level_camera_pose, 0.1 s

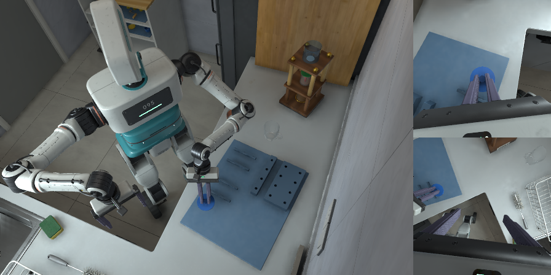R -391 1103 404, 0 100 0, -84 0 -55, 128. L -134 1348 542, -2 91 -42, -100 0 5, 19. Base. Camera 2198, -8 84 54, 100 10 0
R402776351500600500416500445128 L466837385498591458400500505019 B500500500

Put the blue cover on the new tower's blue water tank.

L476831391501591458400500499015
